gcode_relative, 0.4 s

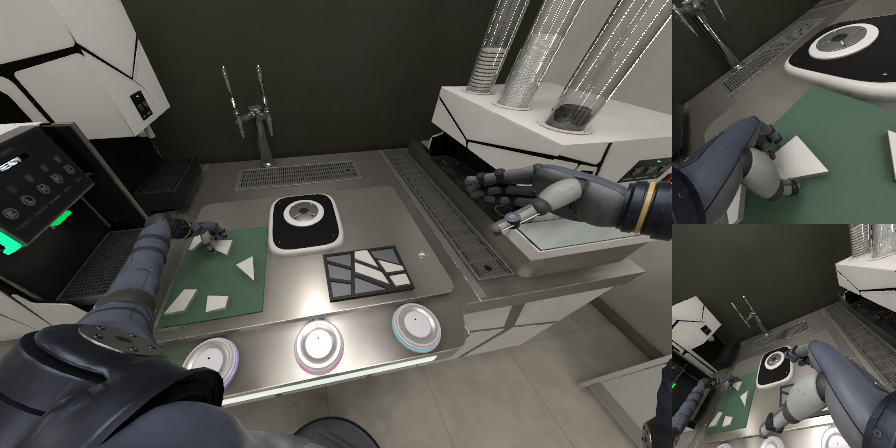R 469 -73 1383, -23 85 -47, 97 25 -2, 96, tips 15 -12 123, 21 106 124, 4 106 125, -13 107 122, -28 104 102. L 477 661 949, 4 -20 -98, -98 -20 0, 32, tips 15 -13 124, 15 -77 125, 6 -44 74, -10 -40 65, -21 -39 59. Camera 126 33 1596, 67 28 -69, 39 -92 0

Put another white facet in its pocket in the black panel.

T2 G91 G1 X0.1 Y-0.1 Z21.0 A0.0 B0.0 C0.0 S16.1
T2 M100 (thumb) -0.6 -6.6 -1.3
T2 M100 (index) 0.4 6.5 -0.9
T2 M100 (middle) 0.3 0.0 -3.8
T2 M100 (ring) 0.0 0.0 -2.7
T2 M100 (little) 0.7 -0.5 -2.7
